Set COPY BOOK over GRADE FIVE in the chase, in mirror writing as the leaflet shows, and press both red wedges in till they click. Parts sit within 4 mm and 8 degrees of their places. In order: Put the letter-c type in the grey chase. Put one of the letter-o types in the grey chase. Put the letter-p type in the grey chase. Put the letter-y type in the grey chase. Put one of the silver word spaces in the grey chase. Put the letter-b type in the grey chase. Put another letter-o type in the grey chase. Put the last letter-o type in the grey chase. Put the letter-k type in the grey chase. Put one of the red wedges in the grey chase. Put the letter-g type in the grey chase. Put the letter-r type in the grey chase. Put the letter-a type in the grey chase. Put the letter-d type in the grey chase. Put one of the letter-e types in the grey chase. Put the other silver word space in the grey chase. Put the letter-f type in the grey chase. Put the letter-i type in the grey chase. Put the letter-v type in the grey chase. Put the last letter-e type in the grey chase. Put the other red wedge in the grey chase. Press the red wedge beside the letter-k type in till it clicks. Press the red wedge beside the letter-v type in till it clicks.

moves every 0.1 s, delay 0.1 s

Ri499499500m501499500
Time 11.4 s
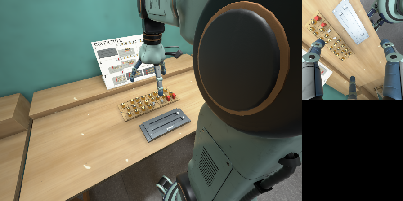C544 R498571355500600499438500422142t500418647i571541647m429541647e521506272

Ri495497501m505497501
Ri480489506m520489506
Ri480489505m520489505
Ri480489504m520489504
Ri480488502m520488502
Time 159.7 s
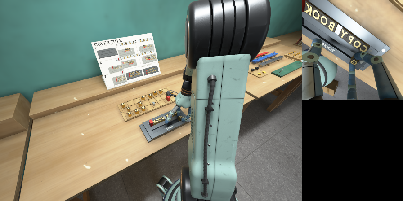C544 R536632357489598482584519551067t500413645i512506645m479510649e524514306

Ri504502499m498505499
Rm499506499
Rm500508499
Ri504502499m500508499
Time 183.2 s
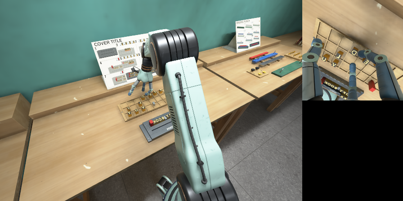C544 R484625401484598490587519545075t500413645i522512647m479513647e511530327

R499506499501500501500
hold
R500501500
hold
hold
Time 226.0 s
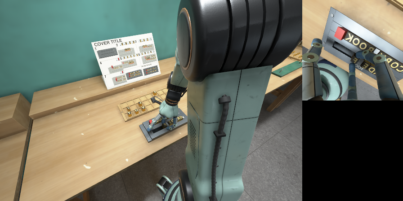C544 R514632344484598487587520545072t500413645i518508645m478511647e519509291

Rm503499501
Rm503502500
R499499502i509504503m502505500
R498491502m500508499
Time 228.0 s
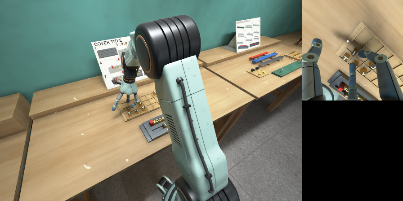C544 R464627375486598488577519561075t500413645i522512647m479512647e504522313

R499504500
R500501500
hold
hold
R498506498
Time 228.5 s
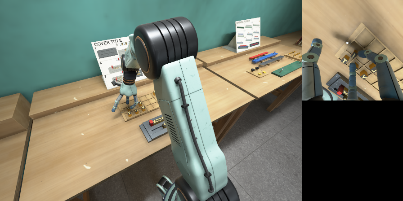C544 R464628375485598488577519561075t500413645i522512647m479512647e504523314

R497511497
R496512497500499501500
R497510498
R498507499500500500500
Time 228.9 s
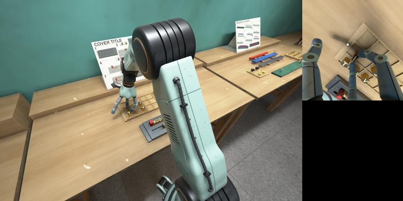C544 R463632374485598488576519562075t500413645i522512647m479512647e503524315

R499504499
hold
hold
hold
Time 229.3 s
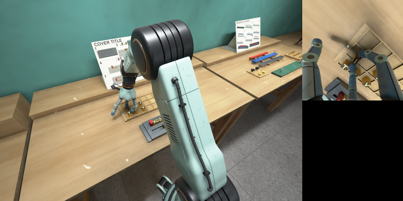C544 R462633374485598488576519562075t500413645i522512647m479512647e502524315

Ri496498500m505498500
hold
Ri496498500m505497500
Ri495498499
Ri496498500m503498499
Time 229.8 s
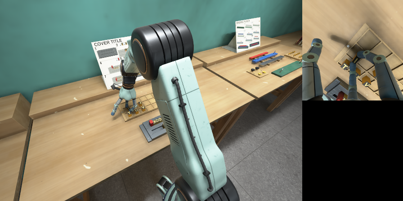C544 R462633374485598488576519562070t500413645i519510647m483510647e502524315

Ri495498500m505497498
Rm507497497
Ri494498499m508497497
Ri493498497m509498496
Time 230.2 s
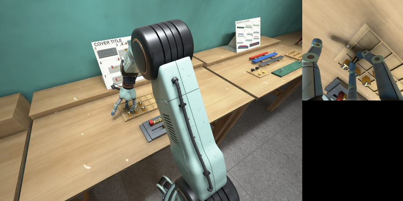C544 R462633374485598488576519562068t500413645i517509648m484508647e502524315

Ri491498496
Ri491499496m509500496
hold
R500498500
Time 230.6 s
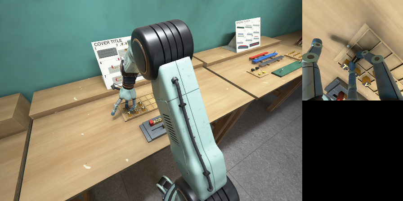C544 R462633374485598488576519562067t500413645i517508647m485508646e502524315

R501490499
R505480497501501501500
R516473489502502502500
R528469481503502502500
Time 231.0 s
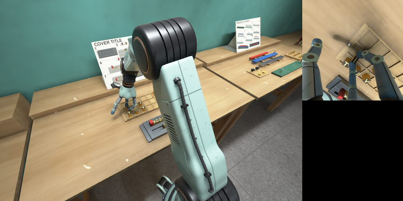C544 R463629373484598489576519561067t500413645i517509647m485508646e504522312

R537474474504503503500
R542482471504503503500
R545489469504503503500
R547494469505504503500
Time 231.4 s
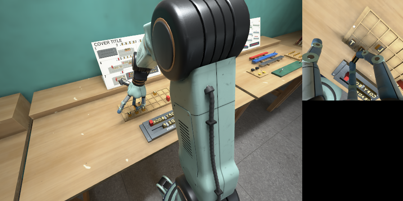C544 R478618363479598495578519559067t500413645i517509647m485508646e514512296

R547499468505504502500
R546504469504504502500
R544510470504503502500
R540514474504503501500
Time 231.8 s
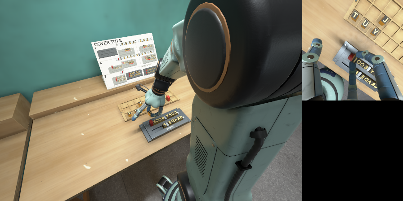C544 R500618348473596505581519556067t500413645i517509647m485508646e520506273

R528517481503502501500
R516517489502501500500
R507512496
R502506500
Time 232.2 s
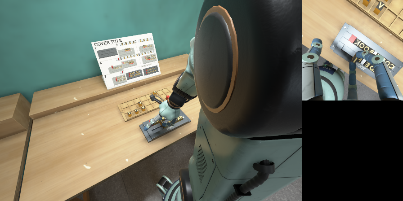C544 R510625341472595510582518555067t500413645i517509647m485508646e519506271

hold
hold
hold
R499506499502502501500
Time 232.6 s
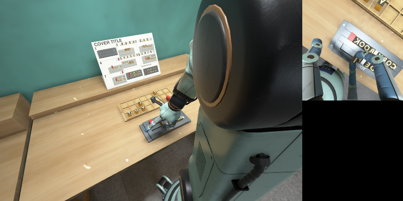C544 R510626341472596510582518555067t500413645i517509647m485508646e519506272

R500511499503504502500
R500510499
R500508500501501501500
R500505500
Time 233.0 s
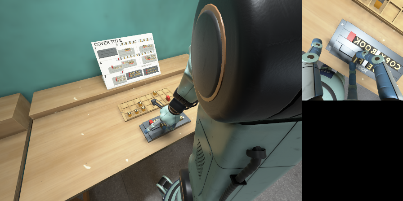C544 R510629341471595514583518552067t500413645i517509647m485508646e519507273

R501503500
R501501499
R501500498499500499500
R500501499495500497500
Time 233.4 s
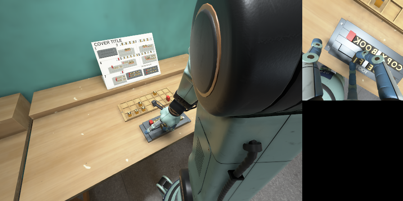C544 R511630341471595514584518552067t500413645i517509647m485508646e519507274

R499503501491500495500
R499505504488500494500
R499505505488500494500
R501504504493500496500
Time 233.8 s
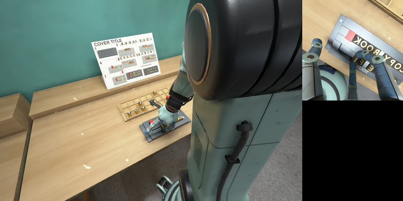C544 R510632341479598499585519549067t500413645i518509647m485509646e519508283

R501502503
R501502501m500501501
R500502500500500500500i493500498
R500501500m499502501
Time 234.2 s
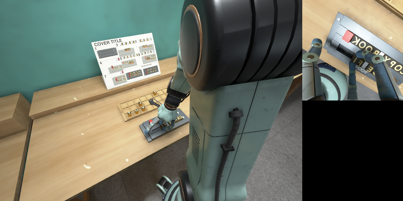C544 R511633342480598497585519549066t500413645i518508647m485507645e519508285

hold
R500502500i504502500m497502499
Ri504502499m497502499
Rm497503499
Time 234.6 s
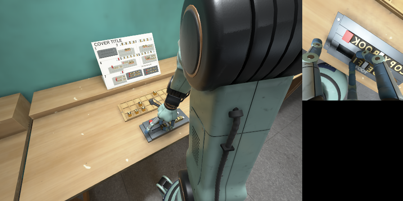C544 R511633342480598496585519549068t500413645i519508646m483508645e519508285

Ri505503500m496503500
Ri506504502m495504501
Rm493505502
Ri505504502m492505503
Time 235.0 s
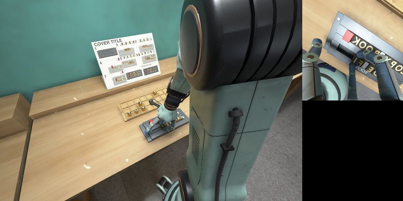C544 R511633342480598496585519549071t500413645i520509645m481509644e519508285

Ri504503502
Ri503502502
Ri502501501m495503502
Ri502500501
Ri502500501m497502502
Ri502499501m498502502
R500500501m499501502
R500492501i503499502m500501502
R499481502i503500502
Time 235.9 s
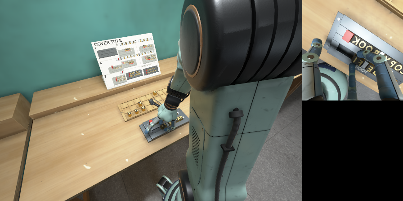C544 R511632342480598496585519549073t500413645i520509647m479510645e519508284

R495468507499500500500i501502500m500501501
R490460514i499503499
R484462524498500499500i499503499
R478468533498501499500i500502499
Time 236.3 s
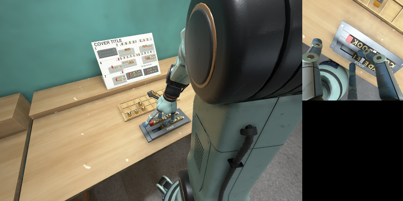C544 R508618347481598496585519548075t500413645i521511647m479512647e520507279

R474479539498501500500
R471490542
R471504542499500500500
R471516540498501500500
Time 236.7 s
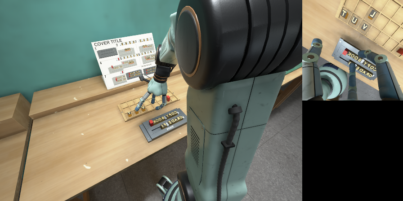C544 R497611363482598493586519547075t500413645i522512647m479512647e517510293

R475528533499501500500
R481535523500500500500
R488531512500500500500
R494524504
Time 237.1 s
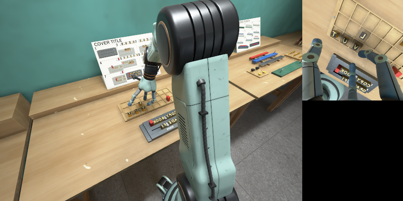C544 R488621375483598491587519546075t500413645i522512647m479512647e513516306

R497514500
R499507499
R499503499
hold
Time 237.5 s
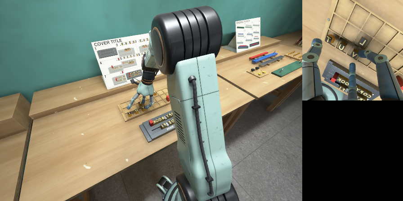C544 R486628376483598491587519546075t500413645i522512647m479512647e512518311

R500500500
hold
R500501500
R498505499
R496509498500499500500
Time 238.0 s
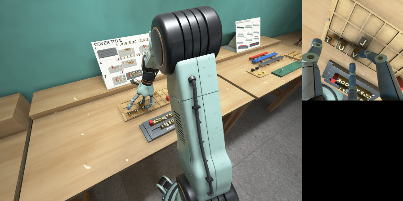C544 R486628376483598491587519546075t500413645i522512647m479512647e512518311

R496510498
R496509498
R498507498
R499505499
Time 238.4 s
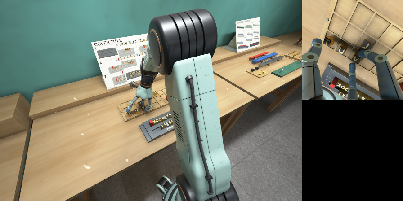C544 R484632375483598491586519547075t500413645i522512647m479512647e511519312

R499502500
hold
Ri500501500
hold
Ri496498500m504498500
hold
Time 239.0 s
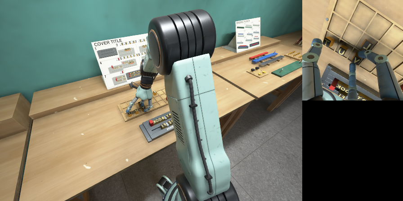C544 R484633375483598491586519547075t500413645i521512647m479512647e510520312

Rm504498500
Ri496497500m504498500
hold
Ri496497500m504499500
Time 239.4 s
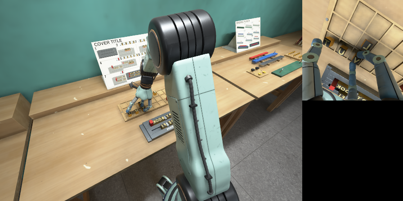C544 R484633375483598491586519547069t500413645i518510647m483510647e510520312

Ri495498500m505498499
Ri494498499m507498498
Ri492498498m508498497
Ri492499497m509498497
Ri492500497m509499496
Ri493501497m509500496
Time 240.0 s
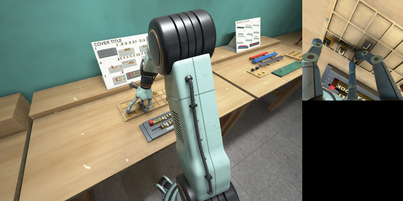C544 R484633375483598491586519547067t500413645i516508648m484509647e510520312

hold
R500499500
R501492499
R503484496501500501500
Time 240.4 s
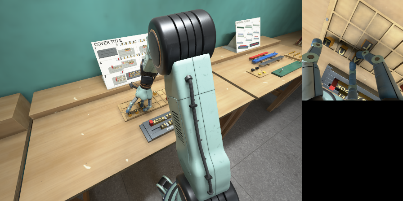C544 R484633375483598491586519547068t500413645i517510648m485509647e511519312

R509479486502501502500
R516478475503501502500
R522482466504501502500
R526488460505501502500
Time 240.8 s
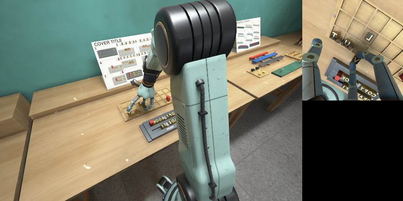C544 R489624367480598495586520547068t500413645i517510648m485509647e515512297

R527494458504501502500
R527498458504501502500
R526502460504500502500
R523504464503500502500
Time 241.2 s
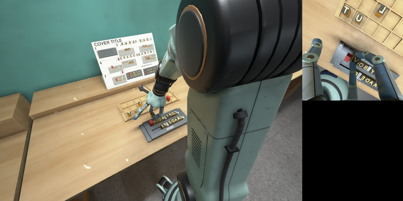C544 R500622350476597503586520547068t500413645i517510648m485509647e520507278

R517506474502501501500
R511507484502501501500
R505506493
R502504498
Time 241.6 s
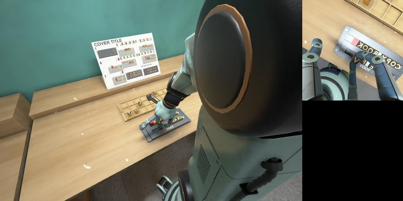C544 R506624340474596507586520547068t500413645i517510648m485509647e520506270

R500502500
R500501500
hold
hold
